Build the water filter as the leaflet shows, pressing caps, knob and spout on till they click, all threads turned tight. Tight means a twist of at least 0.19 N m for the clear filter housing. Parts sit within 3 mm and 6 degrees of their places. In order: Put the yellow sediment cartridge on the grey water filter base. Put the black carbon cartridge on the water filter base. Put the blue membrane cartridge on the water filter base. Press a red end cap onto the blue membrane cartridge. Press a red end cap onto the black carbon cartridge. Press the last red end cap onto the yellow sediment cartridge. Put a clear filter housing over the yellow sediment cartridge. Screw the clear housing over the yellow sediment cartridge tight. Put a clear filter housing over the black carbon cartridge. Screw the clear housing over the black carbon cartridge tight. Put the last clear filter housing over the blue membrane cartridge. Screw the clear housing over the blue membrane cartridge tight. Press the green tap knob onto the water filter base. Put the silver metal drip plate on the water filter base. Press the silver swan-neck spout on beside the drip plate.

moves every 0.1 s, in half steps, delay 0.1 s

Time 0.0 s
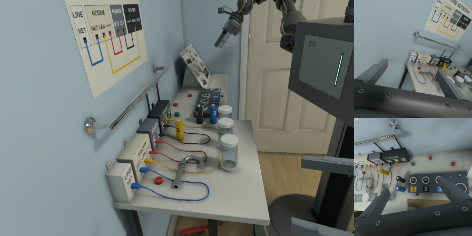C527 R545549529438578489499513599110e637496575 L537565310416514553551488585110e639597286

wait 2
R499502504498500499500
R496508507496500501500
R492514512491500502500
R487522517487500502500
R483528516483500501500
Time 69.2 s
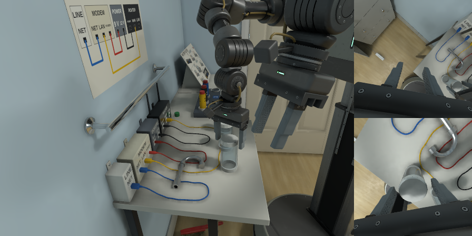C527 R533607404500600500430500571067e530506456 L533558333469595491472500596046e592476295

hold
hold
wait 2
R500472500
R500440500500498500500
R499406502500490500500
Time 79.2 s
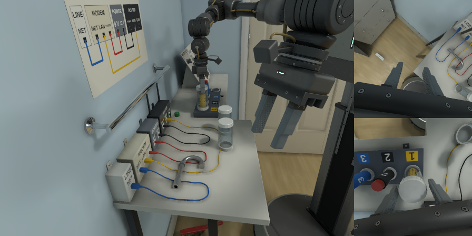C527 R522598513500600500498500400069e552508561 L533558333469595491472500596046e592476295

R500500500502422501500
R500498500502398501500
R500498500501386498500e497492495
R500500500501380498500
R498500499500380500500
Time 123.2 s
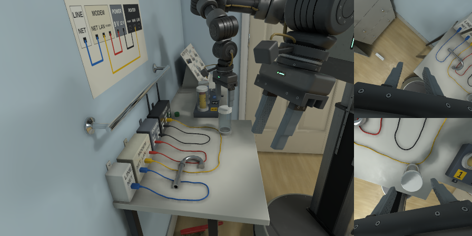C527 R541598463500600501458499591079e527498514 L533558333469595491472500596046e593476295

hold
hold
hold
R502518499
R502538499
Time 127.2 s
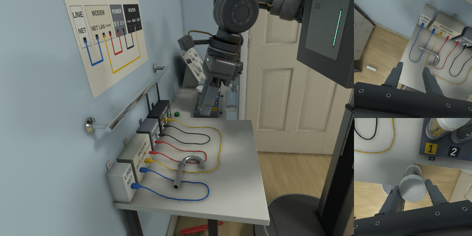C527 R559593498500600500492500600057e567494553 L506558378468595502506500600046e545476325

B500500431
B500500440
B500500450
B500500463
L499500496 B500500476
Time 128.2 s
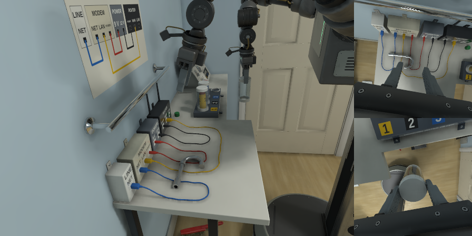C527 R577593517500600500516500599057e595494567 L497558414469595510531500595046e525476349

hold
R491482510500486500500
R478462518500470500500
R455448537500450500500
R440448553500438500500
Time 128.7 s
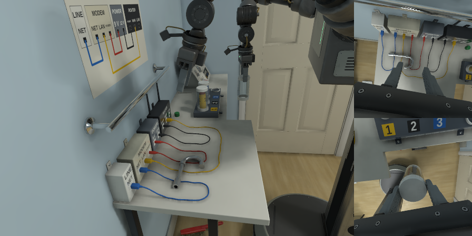C527 R574589519500600500504500600057e598490569 L497558414469595510531500595046e525476349

R431452561500428500500
R429456560500424500500e513470498
R433462557502424501500e505470491
R433462557502424501500e500472487
R435462556502422501500e494474484
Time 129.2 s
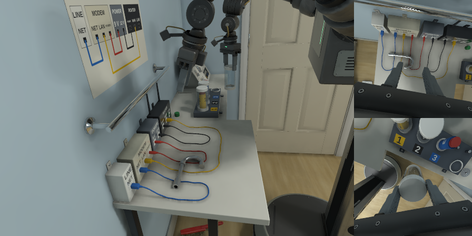C527 R558578533500600500446501584057e601483568 L497558414469595510531500595046e525476349

R435464556502422501500e488476478
R432464559502424501500e483476474
R431466561500424500500e478478468
R426466565500426500500
R427476561499432502500
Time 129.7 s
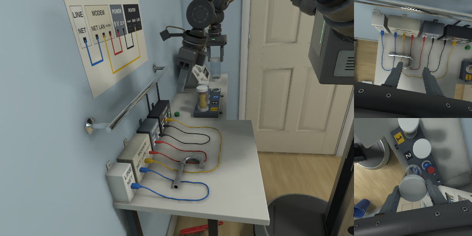C527 R541569548501600500406501534057e596478561 L497558414469595510531500595046e525476349

R444498546501450502500
R468518528502470501500e476526491
R488522511502486501500e487526502
Re496516505
hold
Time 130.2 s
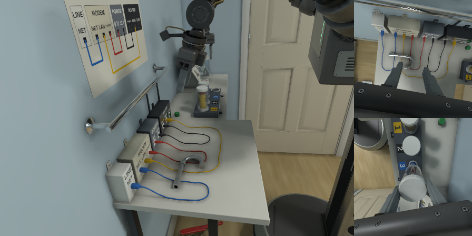C527 R531570556500600500400500504057e591482558 L497558414469595510531500595046e525476349

hold
hold
hold
R499518496
R498538493
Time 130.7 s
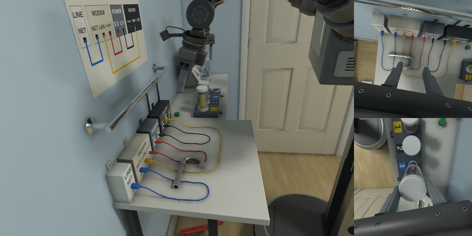C527 R531570556500600501400500504057e591482558 L497558414469595510531500595046e525476349

R500556494
R499562496
R501564498
R500562500
R502554501
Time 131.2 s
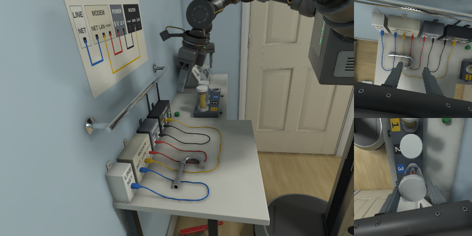C527 R531584555500600501400500504057e588491560 L497558414469595510531500595046e525476349

R502546501
R500526500
R500510500
hold
hold
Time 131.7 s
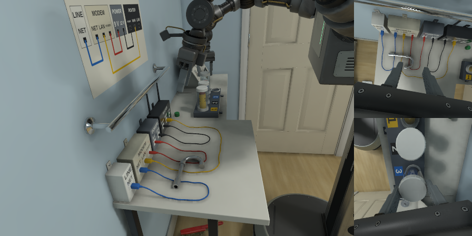C527 R531592555500600501400500504057e587495560 L497558414469595510531500595046e525476349

hold
R500502500500494500500
R500508500500486500500
R500512500500476500500
R500516500500474500500
R500518500500480500500
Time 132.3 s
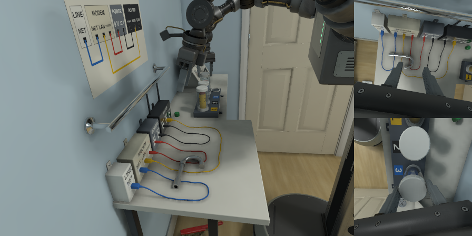C527 R531594555500600500400500490057e587496560 L497558414469595510531500595046e525476349

R502518501500490500500
R502512501500496500500
hold
hold
R501502498500530500500
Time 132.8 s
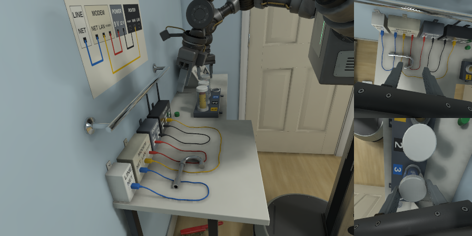C527 R531596555500600501401500486057e586497560 L497558414469595510531500595046e525476349

R501502498500564500500
R501502498500596500500
R501502498499612502500
R501502498499622502500
R501502498499624502500
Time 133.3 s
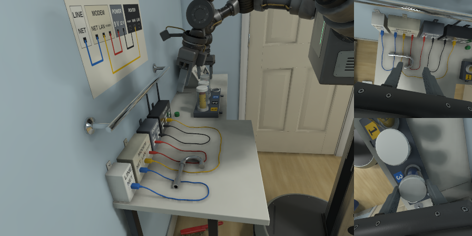C527 R531597555500600501418500557057e587502562 L497558414469595510531500595046e525476349

R501502498499624502500
R501502498499622502500
R501502498499622502500e504518507
R501502498499624502500e501506502
R501502498499622502500e500500500
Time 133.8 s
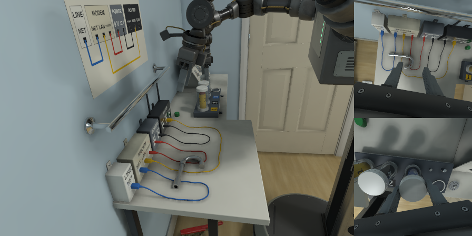C527 R531597555500600500508500600057e588507563 L497558414469595510531500595046e525476349

R501502498500622500500e500502500
R501502498500622500500e500500500
R501502498500624500500
R501502498500620500500e500500500
R501502498500620500500e500500500
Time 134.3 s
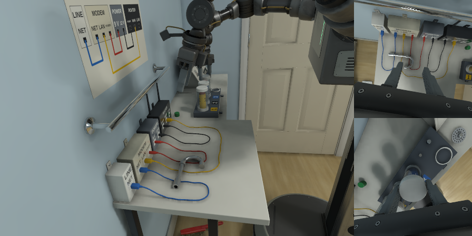C527 R531597555500600500589500545057e588508564 L497558414469595510531500595046e525476349

R501502498500622500500e500498500
R501502498499622502500e501506502
R501502498499622502500e503498503
R501502498499622502500e500500500
R501502498499622502500e503500503
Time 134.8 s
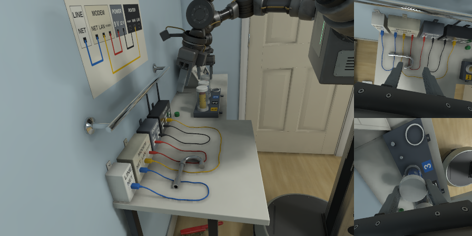C527 R531597555500600500584500446057e587507563 L497558414469595510531500595046e525476349

R501502498499620502500e501506502
R501502498501620502500e501506502
R501502498502622501500e500500500
R501502498502622501500
R502502499502620501500e500502500
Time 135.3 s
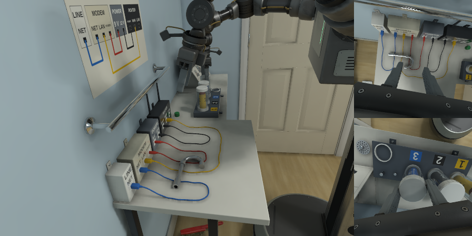C527 R531597555500600500498500400057e587508563 L498558414469595510531500595046e525476349

R502502499500608500500
R502500499500588500500e500502500
R502500499500552500500
R501500498500522500500
hold
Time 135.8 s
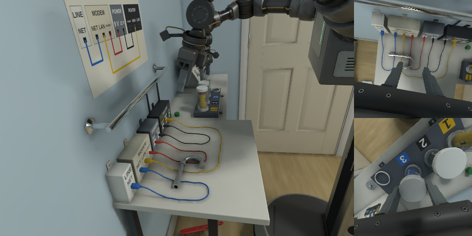C527 R531597555500600500440500420057e588508564 L497558414469595510531500595046e525476349

hold
R501500498500500500512
hold
hold
hold
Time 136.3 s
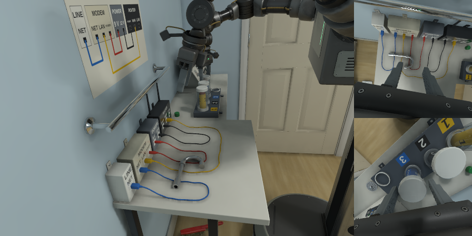C527 R531597555500600500440500420069e588509564 L497558414469595510531500595046e525476349

R502500501500494500500
R502500501500466500500
R500500500500434500500
R500500500500402500500
R500500500500384500500e495472490
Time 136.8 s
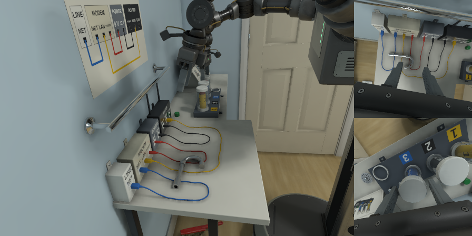C527 R531598555500600500475500403069e588507563 L497558414469595510531500595046e525476349

R500498500500376500500
R500498500500372500500
R500500500500372500500
R500500500500372500500e497490495
R500500500502372501500e500498500
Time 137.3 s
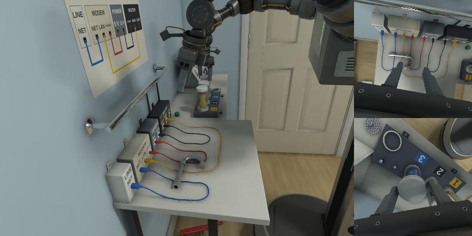C527 R531597555500600500573500432069e587501561 L497558414469595510531500595046e525476349

R502500501500372500500e501504502
R502500501500372500500
R500500500500372500500e500500500
R498498499502372501500e500500500
R500500500500372500500e498504499
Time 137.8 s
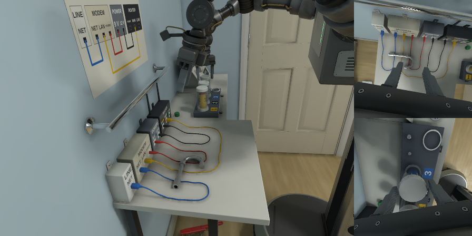C527 R531597555500600500594500533069e587501561 L497558414469595510531500595046e525476349

R500500500500372500500e500500500
R500500500500372500500e500498500
R502500501500372500500e500498500
R502500501500372500500e498502499
R500500500500370500500e498504499
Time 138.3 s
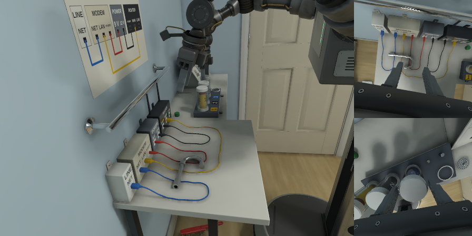C527 R531597555500600500515500599069e587501561 L497558414469595510531500595046e525476349

R500500500500372500500e500502500
R500500500500372500500e500500500
R500498500500372500500e500500500
R500498500500374500500e500500500
R500500500500374500500e498504499
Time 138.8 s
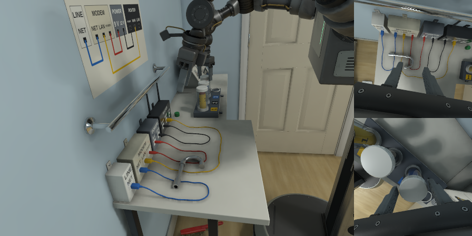C527 R531597555500600500420500560069e587501561 L497558414469595510531500595046e525476349

R500500500500386500500
R500500500500408500500
R502500501500444500500
R501500498500476500483
hold
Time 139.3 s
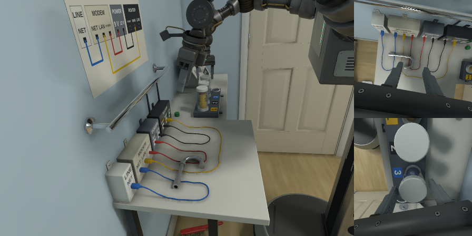C527 R531598555500600500400500499069e586500561 L497558414469595510531500595046e525476349

hold
hold
hold
hold
hold
hold
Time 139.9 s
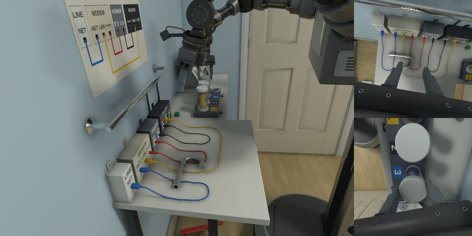C527 R531598555500600500400500499057e586500561 L497558414469595510531500595046e525476349

R502498501500506500500
R502498501500534500500
R502500501500568500500
R502500501500598500500
R502500501500618500500
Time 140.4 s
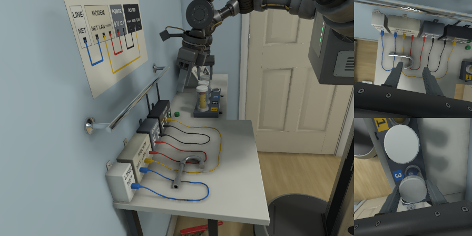C527 R531598555500600500407500537057e587502562 L497558414469595510531500595046e525476349

R502500501500628500500
R502500501500630500500
R502500499500628500500e504520507
R502500499499630502500e505508506
R502500499499630502500e503498503
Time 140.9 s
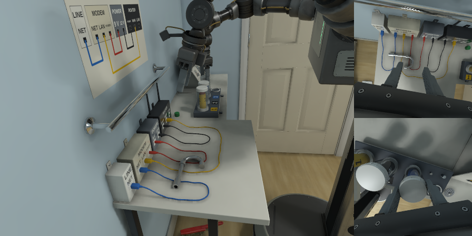C527 R531598555500600500490500599057e587508563 L497558414469595510531500595046e525476349

R502500499500630500500
R502500499500630500500e500500500
R503500497500628500500e500498500
R503500497500628500500e500500500
R503500497500630500500e500500500
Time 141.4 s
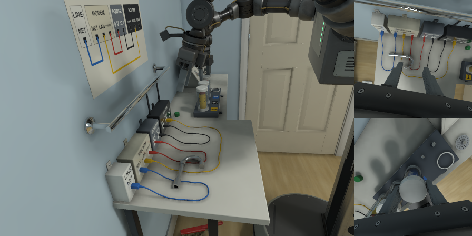C527 R531598555500600500584500554057e588508564 L497558414469595510531500595046e525476349

R503500497500630500500e500502500
R501500496500628500500e500500500
R501500496500630500500e500500500
R501500496499630502500e500500500
R501500496499630502500e500500500
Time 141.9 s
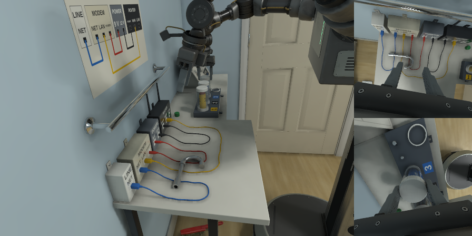C527 R531598555500600501586500450057e587508563 L497558414469595510531500595046e525476349

R501500496499630502500e503502503
R499500498499632502500e500500500
R499500498499630502500e500498500
R499500498501628502500e500498500
R499500498501628502500e500502500
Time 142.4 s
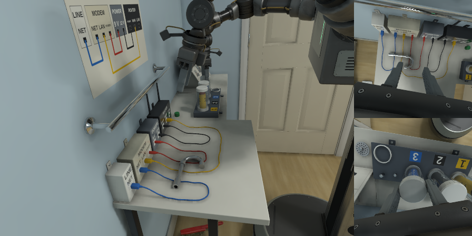C527 R531598555500600500494500400057e587508563 L498558414469595510531500595046e525476349

R499500498502616501500e500502500
R500500500502596501500
R500500500502556501500
hold
hold
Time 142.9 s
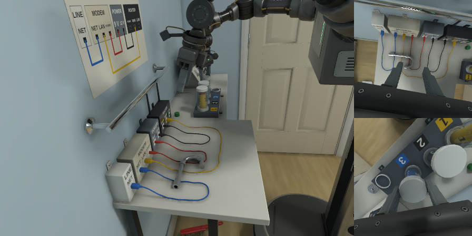C527 R531598555500600500434500425057e588509564 L497558414469595510531500595046e525476349

hold
R500500500502500501512
hold
hold
R500500500500500500500
R500498500500484500500
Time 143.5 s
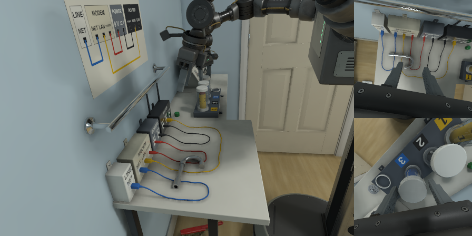C527 R531598555500600500434500425069e588509564 L497558414469595510531500595046e525476349

R500498500500452500500
R500500500500418500500
R500500500500394500500e496476493
R500500500500380500500
R500498500500376500500
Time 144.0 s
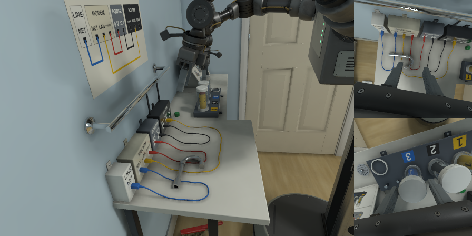C527 R531598555500600500496500400069e587505563 L497558414469595510531500595046e525476349

R502500499501374498500
R500500500500376500500
R500500500500374500500e497490495
R500498500500374500500e502496501
R500498500500374500500e498504499
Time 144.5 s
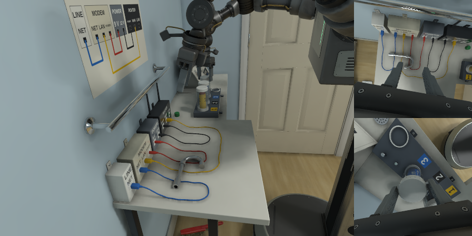C527 R531598555500600500585500448069e587502561 L497558414469595510531500595046e525476349

R500500500500376500500
R500500500500378500500e500500500
R500500500502376501500e501504502
R502500501500376500500
R500500500500374500500e500500500
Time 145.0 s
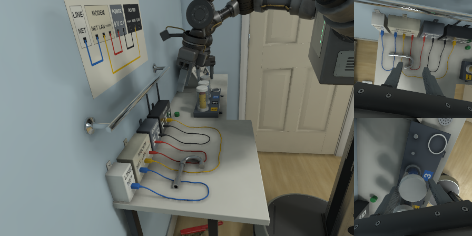C527 R531598555500600500588500548069e587502561 L497558414469595510531500595046e525476349

R500498500500374500500e500500500
R502500501500374500500
R500500500500374500500e500498500
R500500500500374500500e498504499
R500500500500376500500e498504499
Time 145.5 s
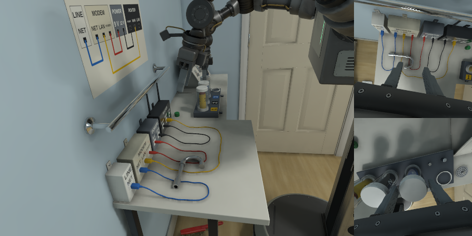C527 R531598554500600500501500600069e586502561 L497558414469595510531500595046e525476349

R499500502500374500500e500500500
R500500500500374500500e500500500
R502500501500376500500e500500500
R502500501500384500500e501504502
R500498500500398500500
